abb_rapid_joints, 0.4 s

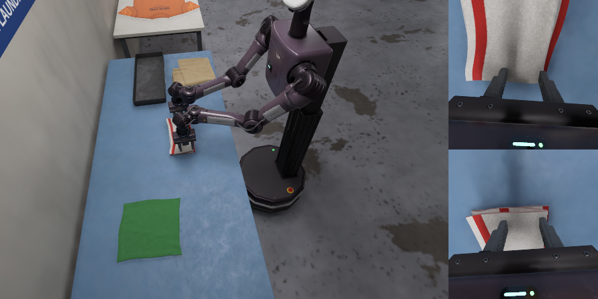R joints 36 -7 -19 58 54 -97 -126, 598 -135 29, 0 0 -100, -100 -1 0, 52. L joints 37 -10 -21 56 52 -96 61, 595 91 29, 0 0 -100, -100 -1 0, 52. Torso joints 756. Base. Camera 576 941 1105, -13 -59 -80, -98 21 0
T_ROB_R: MoveAbsJ [36.5,-6.5,-18.7,57.8,54.1,-97.1,-125.7], vmax, fine, tool0;
T_ROB_R: g_MoveTo 51.8;
T_ROB_L: MoveAbsJ [36.9,-10.2,-20.6,56.0,52.0,-95.8,61.2], vmax, fine, tool0;
T_ROB_L: g_MoveTo 51.7;
Set_torso [756.4];
Set_base [0.0,0.0,0.0];

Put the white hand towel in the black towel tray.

T_ROB_R: MoveAbsJ [36.3,-6.9,-18.0,57.3,53.7,-96.2,-125.7], vmax, fine, tool0;
T_ROB_L: MoveAbsJ [36.9,-11.0,-19.3,54.7,51.3,-94.1,61.2], vmax, fine, tool0;
